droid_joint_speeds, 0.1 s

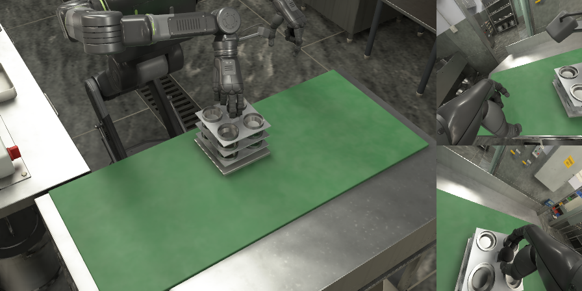R joints 120 8 -101 96 -101 94 -69, 489 14 174, 1 0 -100, 90 -43 1, 34, tips 14 21 124, 24 71 125, 6 70 125, -9 41 58, -22 40 53. L joints 113 69 -79 134 79 -92 87, 399 246 223, 7 -19 -98, -94 -34 0, 44, tips 15 -6 124, 15 -87 125, 6 -43 74, -10 -40 66, -21 -39 59. Torso joints 247. Base. Camera 1326 -574 1079, -58 38 -72, 54 84 1

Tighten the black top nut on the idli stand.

[-0.08, 0.57, 0.08, 0.40, -0.22, -0.97, -1.52, 0.60, 0.000, 0.000, 0.000, 0.000, 0.000, 0.000, 0.000, 0.000, 0.000, 0.000, 0.000, 0.000, 0.000, 0.000, 0.000, 0.00, 0.01, 0.00, 0.00, 0.00, 0.00, -0.01, 0.54, 0.000, 0.000, 0.000, 0.000, 0.000, 0.000, 0.000, 0.000, 0.000, 0.000, 0.000, 0.000, 0.000, 0.000, 0.000, -0.001, 0.000, 0.000, 0.00]
